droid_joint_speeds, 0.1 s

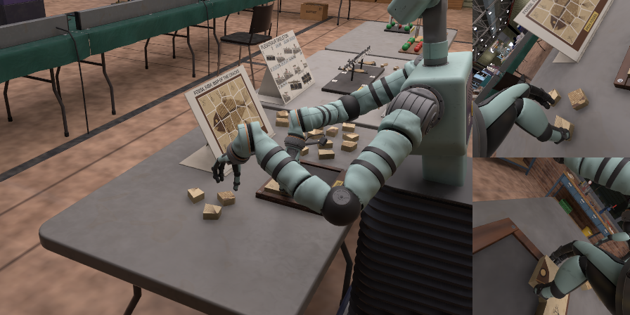R joints 69 3 -59 81 79 -76 9, 397 205 47, 1 -1 -100, -2 100 -1, 46, tips 13 10 105, 18 69 105, 3 69 105. L joints 23 58 2 106 86 -86 25, 521 373 103, 1 0 -100, -94 34 -1, 51, tips 13 -7 105, 18 -71 106, 3 -70 105. Torso joints 182. Base. Camera -55 1443 771, 41 -80 -44, -88 -47 2

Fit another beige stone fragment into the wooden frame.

[-0.01, -0.01, 0.00, -0.04, 0.00, 0.02, -0.04, 0.61, 0.000, 0.000, 0.000, 0.000, 0.000, 0.000, 0.000, 0.000, 0.000, 0.00, 0.00, 0.00, 0.00, 0.00, 0.00, 0.00, 0.36, 0.000, 0.000, 0.000, 0.000, 0.000, 0.000, 0.000, 0.000, 0.000, 0.000, 0.000, 0.000, 0.00]
